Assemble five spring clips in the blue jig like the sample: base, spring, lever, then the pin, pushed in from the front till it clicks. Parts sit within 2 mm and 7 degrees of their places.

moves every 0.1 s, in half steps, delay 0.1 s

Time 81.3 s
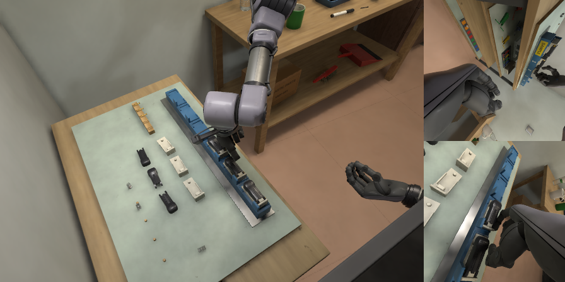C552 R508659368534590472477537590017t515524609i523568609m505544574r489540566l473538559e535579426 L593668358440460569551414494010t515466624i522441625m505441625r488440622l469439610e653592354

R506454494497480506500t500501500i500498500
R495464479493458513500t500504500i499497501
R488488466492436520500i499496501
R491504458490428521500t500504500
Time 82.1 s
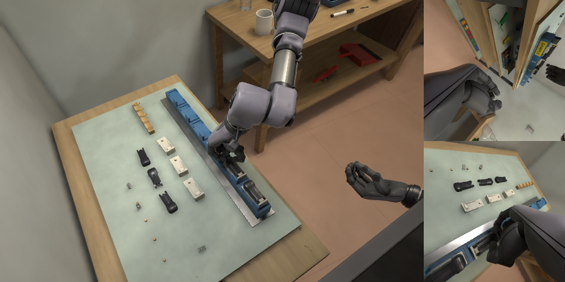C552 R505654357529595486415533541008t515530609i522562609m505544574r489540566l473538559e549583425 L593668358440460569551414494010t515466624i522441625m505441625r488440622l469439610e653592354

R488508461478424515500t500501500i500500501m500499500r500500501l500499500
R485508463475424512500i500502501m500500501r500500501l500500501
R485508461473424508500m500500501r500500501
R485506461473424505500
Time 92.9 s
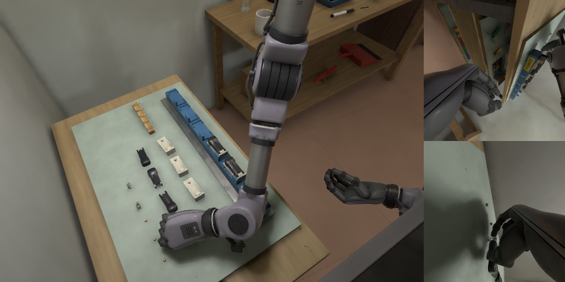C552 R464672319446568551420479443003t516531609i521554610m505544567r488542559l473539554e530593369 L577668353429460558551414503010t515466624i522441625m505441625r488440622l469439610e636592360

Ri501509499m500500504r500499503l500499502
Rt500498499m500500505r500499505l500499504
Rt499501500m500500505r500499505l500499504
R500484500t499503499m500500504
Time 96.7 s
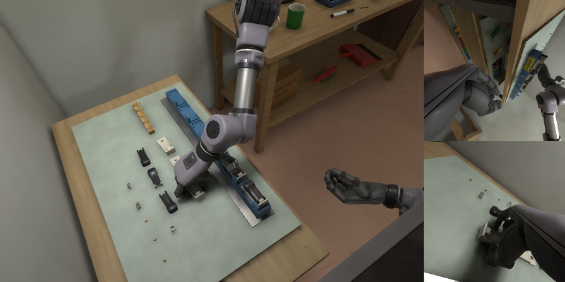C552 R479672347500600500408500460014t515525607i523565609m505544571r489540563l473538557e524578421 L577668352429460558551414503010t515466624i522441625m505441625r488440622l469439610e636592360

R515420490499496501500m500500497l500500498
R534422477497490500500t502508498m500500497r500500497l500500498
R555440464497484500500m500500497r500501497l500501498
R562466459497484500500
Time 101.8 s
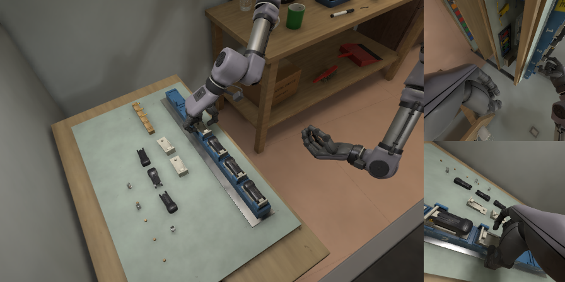C552 R484660395500600497406499465021t516521608i523571610m505544571r489540564l473538558e543579470 L569668393442460571551414492010t515466624i522441625m505441625r488440622l469439610e628592388

R471484392i500495500
R468500383i500496500
R468508383503498500500t500501500
R468508380t500502500
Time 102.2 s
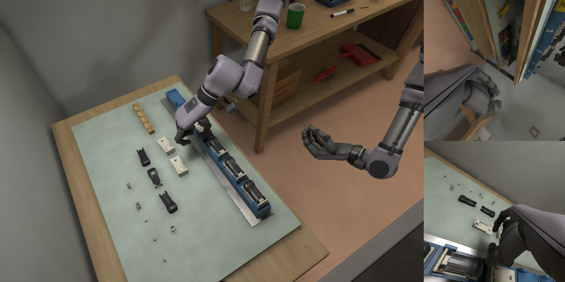C552 R479655375500600497406499465013t516526608i522564610m505544574r489540566l473538559e541587454 L569668393442460571551414492010t515466624i522441625m505441625r488440622l469439610e628592388

R467508382t500503500
R467508382t500501499i500498499m500500499r500500499
R467508382501500501500t499500500i500501500m500499500
R468508383503498500500t499500500i500499500
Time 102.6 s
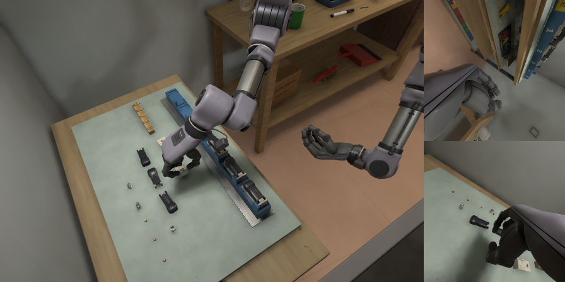C552 R472657349500600498407500464010t516528608i522563609m505544574r489540566l473538559e535593428 L569668393442460571551414492010t515466624i522441625m505441625r488440622l469439610e628592388

R468516386t500502500i500501500
R471524397t500502500
R481538434r500500501
R492546470
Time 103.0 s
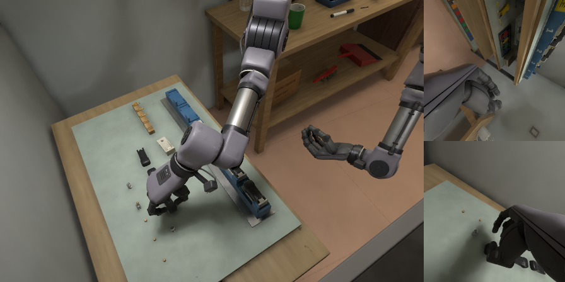C552 R465661325500600500407500463008t515529608i522563609m505543574r489540566l473538559e528591402 L569668393442460571551414492010t515466624i522441625m505441625r488440622l469439610e628592388

R499534496
hold
hold
R500502503
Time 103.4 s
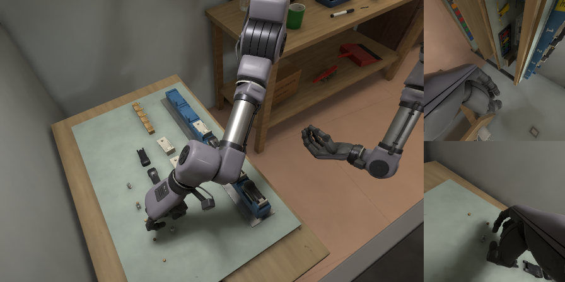C552 R464667321500600500407500463008t515530608i522563609m505543574r489540566l473538559e525589396 L569668393442460571551414492010t515466624i522441625m505441625r488440622l469439610e628592388

R501504501
R506512494
R510522484
R508528486
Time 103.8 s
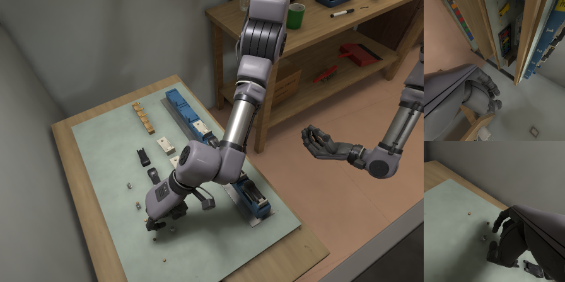C552 R465668321500600500407500463008t515530608i522563609m505543574r489540566l473538559e525588395 L569668393442460571551414492010t515466624i522441625m505441625r488440622l469439610e628592388

R504526493
R501518499
hold
hold
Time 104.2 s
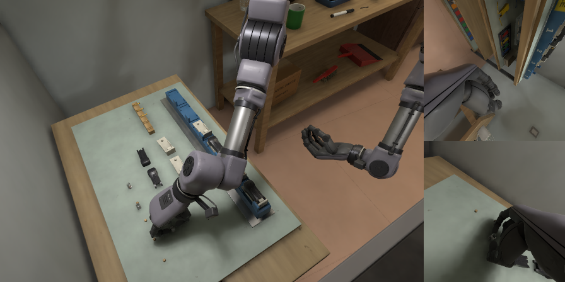C552 R466673319500600500407500463008t515530608i522563609m505543574r489540566l473538559e524586390 L569668393442460571551414492010t515466624i522441625m505441625r488440622l469439610e628592388

hold
R500500500
Rt500501500i500499500
R500500497t500504500i499496500
hold
Rt500504500i500496500
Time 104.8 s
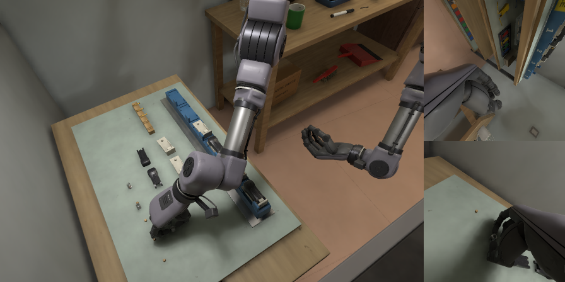C552 R466673319500600500407500463006t515531608i522562609m505543574r489540566l473538559e524586390 L569668393442460571551414492010t515466624i522441625m505441625r488440622l469439610e628592388

R500500500501500501500t500503500i499496500
Ri500496500
Rt500503500i499495500
Rt501500499i500499499r500500499
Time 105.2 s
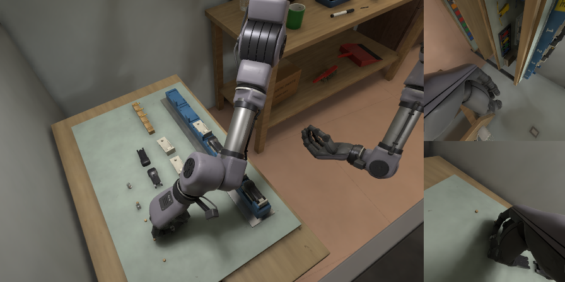C552 R466673319500600500407500463000t515535609i522557610m505543574r489540566l473538559e524586390 L569668393442460571551414492010t515466624i522441625m505441625r488440622l469439610e628592388

Rt501503498i500497498m500500497r500500497l500500498
Rt502505496i500495496
R500494500t501505497m500500497r500500497l500500497
R500466500t501506498i500494497m500500497r500500497
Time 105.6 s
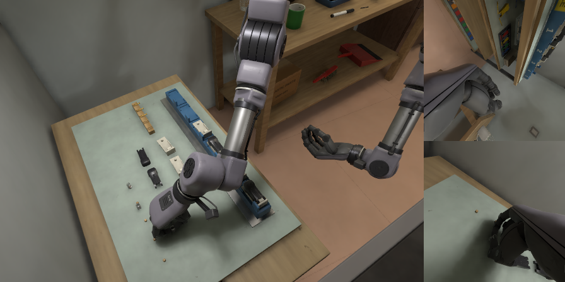C552 R466673319500600500407500463000t516535608i522556609m505543572r489540564l473538558e524586390 L569668393442460571551414492010t515466624i522441625m505441625r488440622l469439610e628592388

R500436506m500500497r500500497l500500498
R506416531m500500497r500500497l500500498
R511416561m500500497r500500497l500500498
R519446596
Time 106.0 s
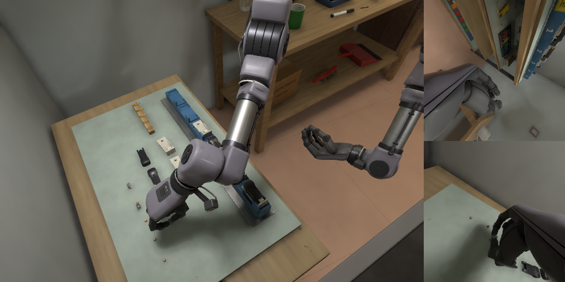C552 R467659322499600500407499463000t515535608i522556609m505543568r489540560l473538555e530591403 L569668393443460571551414492010t515466624i522441625m505441625r488440622l469439610e628592388

R522478621m500500497r500501497l500501498
R523500634
R522504633t501506498m500500497l500501498
R523504631m500501498r500501499
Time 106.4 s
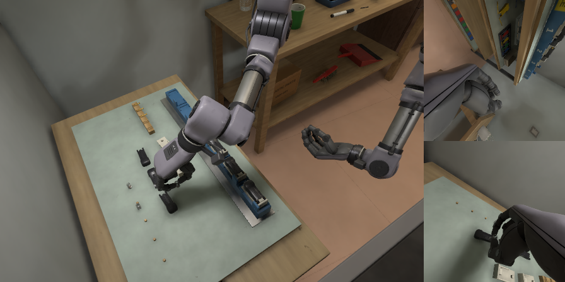C552 R471654348499600500407499463000t515535608i522556609m505543565r488541557l473538553e535593430 L569668393443460571551414492010t515466624i522441625m505441625r488440622l469439610e628592388

R523504631
R523506631m500501499r500502499l500501499
R523504628
R523504631
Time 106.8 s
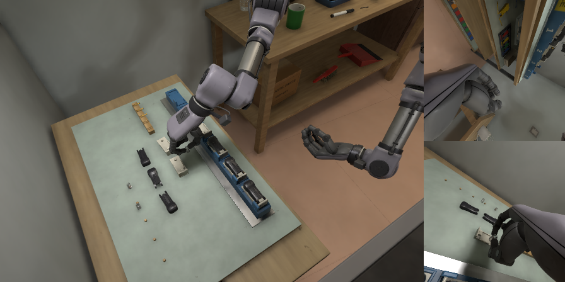C552 R476655376499600500407499463000t515536608i522556609m505544563r488543556l472539551e538586458 L569668393442460571551414492010t515466624i522441625m505441625r488440622l469439610e628592388

R522506624
R517510597
R512516568
R506512534
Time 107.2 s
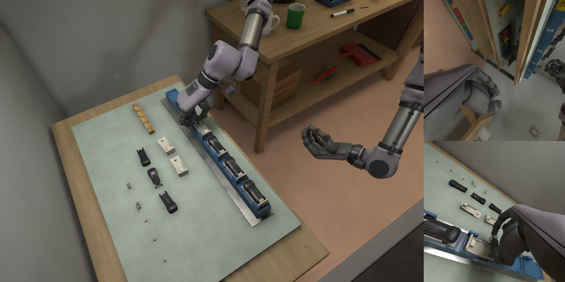C552 R479656398499600500407500463000t515536608i522556609m505544563r488543556l472540551e537577473 L569668393443460571551414492010t515466624i522441625m505441625r488440622l469439610e628592388

hold
hold
hold
hold
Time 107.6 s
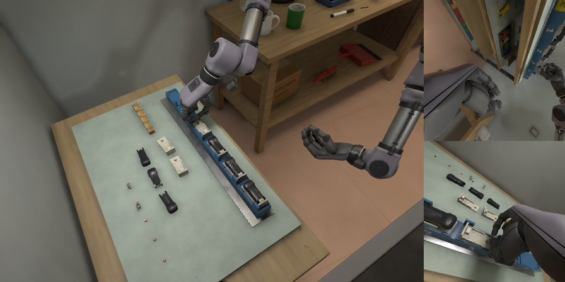C552 R480658402500600500407500463000t515536608i522556609m505544563r488543556l472540551e537574476 L569668393442460571551414492010t515466624i522441625m505441625r488440622l469439610e628592388

hold
R500512500
R501524499
R501522499499500499500
R500516500
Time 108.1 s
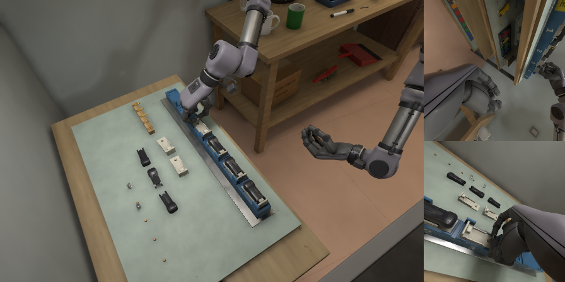C552 R480660402499600500407500463000t515536608i522556609m505544563r488543556l472540551e537575475 L569668393442460571551414492010t515466624i522441625m505441625r488440622l469439610e628592388

hold
hold
hold
Rt501504498i500495497
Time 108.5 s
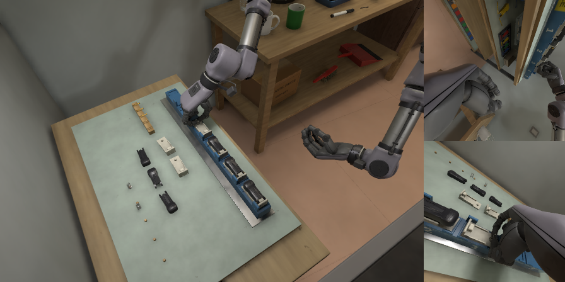C552 R480662402500600500407500463000t515536608i522556609m505544563r488543556l472540551e537576474 L569668393442460571551414492010t515466624i522441625m505441625r488440622l469439610e628592388

Rt500501499i500498499
Rt500499500i500501500
hold
Rt500499500i500501500
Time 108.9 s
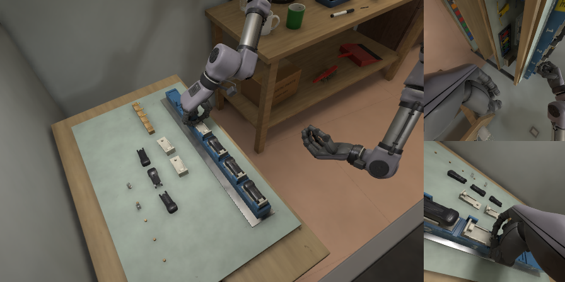C552 R480662402500600500407500463001t515535608i522556609m505544563r488543556l472540551e537576474 L569668393442460571551414492010t515466624i522441625m505441625r488440622l469439610e628592388

Ri500501500
Rt500497500i500503500
Rt500496500i500504500
Rt500497500m500500502r500499502l500499501
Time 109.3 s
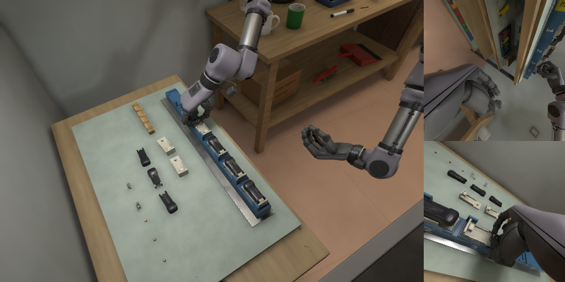C552 R480662402500600500407500463003t515533608i522558609m505544563r488543556l472540551e537576474 L569668393442460571551414492010t515466624i522441625m505441625r488440622l469439610e628592388

Ri500502500m500499506r500499505l500499504
R499496499t501500500m500498507r500499505l500499504
R496476490m500499507r500499505l500499505
R493458476t501499500i500502500m500500505r500499505l500499504
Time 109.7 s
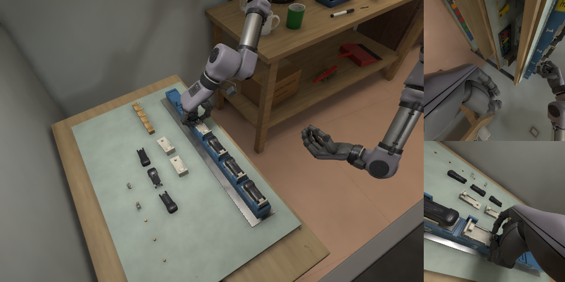C552 R480662402500600500407500463007t515530608i522562609m505543568r488542560l473539554e537576474 L569668393442460571551414492010t515466624i522441625m505441625r488440622l469439610e628592388

R479468441500498500500t500496500i500505500m500501504r500499504l500499504
R466488406500496500500t500493501i501508500r500499503
R460502389r500499502
R460506386500496500500i500503500
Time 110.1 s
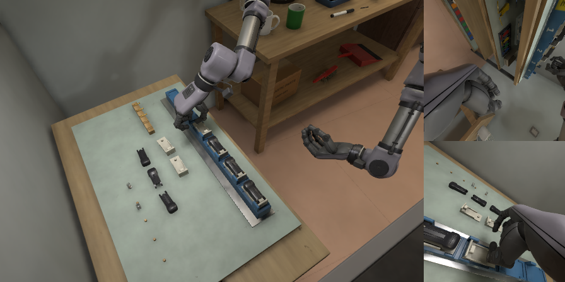C552 R476656390500600499407500462013t515527608i523566609m505543574r489541565l473537559e535580468 L569668393442460571551414492010t515466624i522441625m505441625r488440622l469439610e628592388

R461508387500496500500
R461506387501496501500
R461506387500496500500
R461508390500496500500
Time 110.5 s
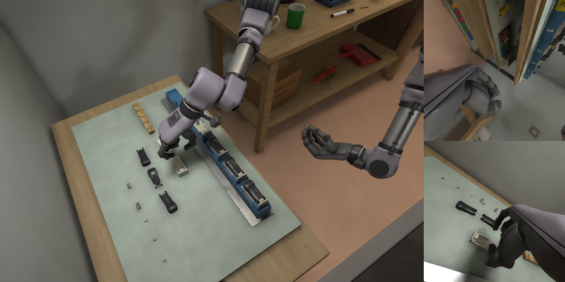C552 R468658366500600500409500460018t515524609i523569609m505544574r489540566l473537559e530590444 L569668393442460571551414492010t515466624i522441625m505441625r488440622l469439610e628592388

R463518397500496500500
R467530407500496500500
R478542440
R491546475
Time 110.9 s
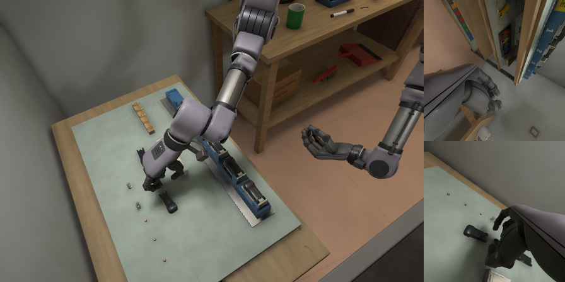C552 R460663341501600500410501456018t515524609i523569609m505544574r489540566l473537559e524592417 L569668393442460571551414492010t515466624i522441625m505441625r488440622l469439610e628592388

R501532499
hold
hold
R499500501
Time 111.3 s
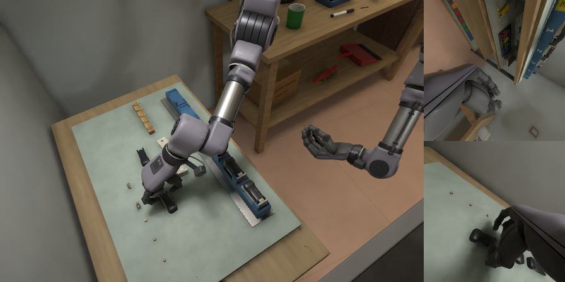C552 R459668340501600500410501456018t515524609i523569609m505544574r489540566l473537559e523592415 L569668393442460571551414492010t515466624i522441625m505441625r488440622l469439610e628592388

R500502500
R504514493
R508526486499500501500
R508534489
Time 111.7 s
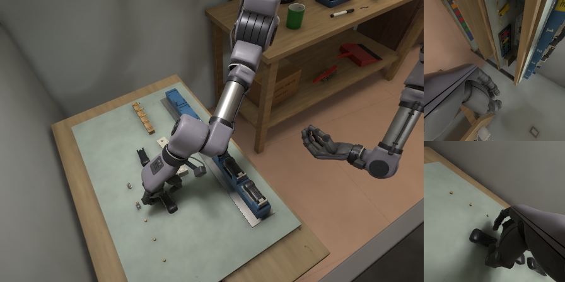C552 R459669340501600500410501457018t515524609i523569609m505544574r489540566l473537559e524592414 L569668393442460571551414492010t515466624i522441625m505441625r488440622l469439610e628592388

R504532496
R501518499
hold
hold
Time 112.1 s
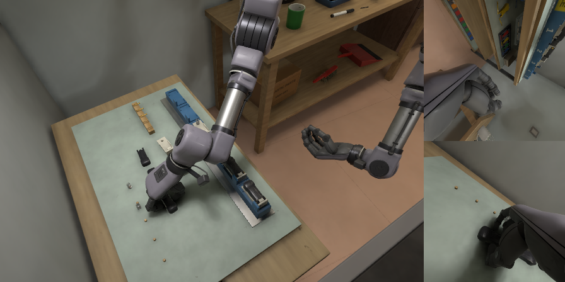C552 R460675338500600500410500456018t515524609i523569609m505544574r489540566l473537559e523592410 L569668393442460571551414492010t515466624i522441625m505441625r488440622l469439610e628592388

hold
Rt500504499i500497500
Rt500506499i500495500
Rt500505500
Rt500502500i500495500
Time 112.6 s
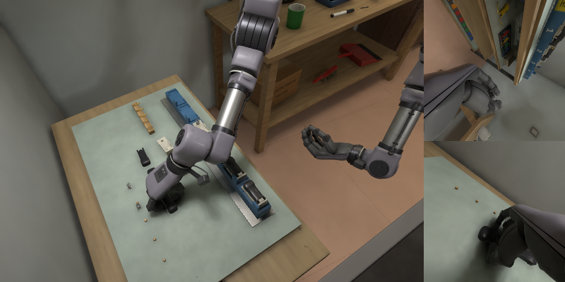C552 R461675338500600500410500457012t515528608i523566609m505544574r489540566l473537559e523592410 L569668393442460571551414492010t515466624i522441625m505441625r488440622l469439610e628592388

Rt500497500i500500501
Rt500499499i500498499r500500499
R500502500t501504498i500495497m500500497r500500497l500500498
Rt501508497i499491496
R500484500m500500497r500500497l500500497
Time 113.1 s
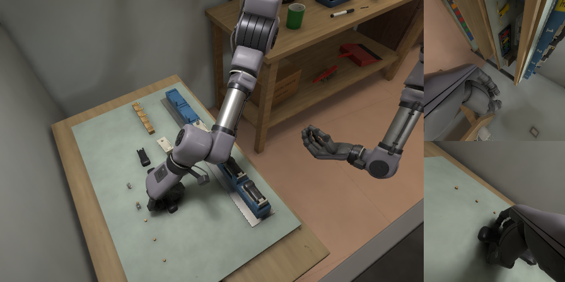C552 R461675338500600500410500457011t515527608i522563609m505544573r489540565l473537559e523592410 L569668393442460571551414492010t515466624i522441625m505441625r488440622l469439610e628592388

R500454500t501508498m500500497r500500497
R502426507500490500500i499492497m500500497l500500498
R506410520500470500500m500500497r500500497l500500498
R515426537501448501500m500500497r500501497l500500498
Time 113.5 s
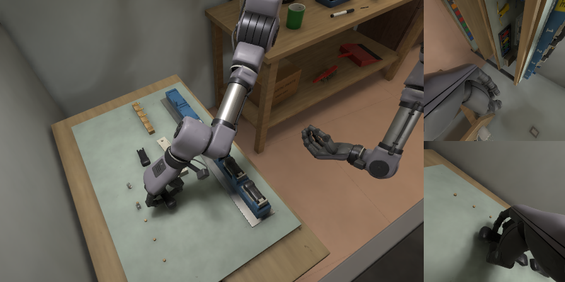C552 R461666338500600499411500454010t515528608i522562609m505544569r489540561l473537556e525592415 L569668393442460571551414492010t515466624i522441625m505441625r488440622l469439610e628592388

R522460546501430501500
R523488551500420500500m500500497r500501498l500501498
R522500552499418499500
R522502552499418499500m500500497r500501498l500501498
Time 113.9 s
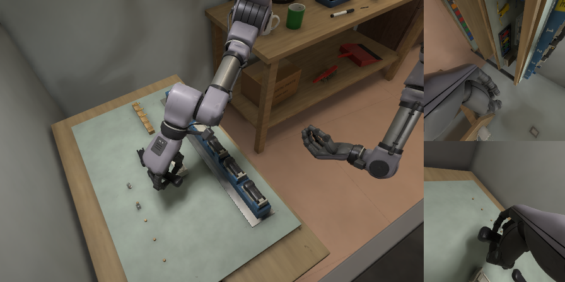C552 R465656347499600500442499419010t515528608i522562610m505544566r488541558l473538554e521591435 L569668393442460571551414492010t515466624i522441625m505441625r488440622l469439610e628592388

R523502553499418499500
R522500555499416499500
R521500553499418499500m500501499r500501499l500501499
R521502553499418499500
